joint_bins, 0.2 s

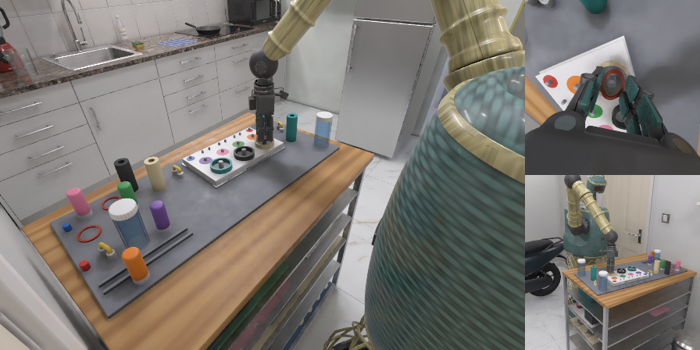R joints 148 22 6 115 -37 -39 -20, 665 -308 82, 1 0 -100, -68 73 0, 37. Torso joints 587. Base. Camera 168 403 546, 47 -65 -60, -82 -57 -2

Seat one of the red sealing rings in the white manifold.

127 128 128 127 128 129 128 81 128 128 128 128
